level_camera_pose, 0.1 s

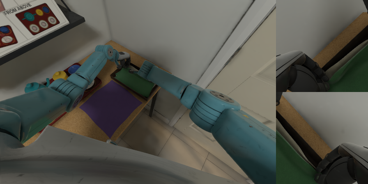R 82 577 440, 0 100 0, 52 0 85, 0, tips 16 44 122, 21 56 124, 4 55 123. L -78 577 558, 4 100 6, -60 7 -80, 0, tips 15 -43 122, 21 -55 125, 4 -54 124. Base. Head 15 58. Camera 608, 0 85 53, 100 0 0
R521644360500600500552500585000t500500500i500500500m500500500 L481644389504600506440507420000t500500500i500500500m500500500 B500500500 E500500

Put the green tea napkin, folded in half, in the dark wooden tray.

R521644361t501506498i499493497 L481644390t501492497i499508497m500503498
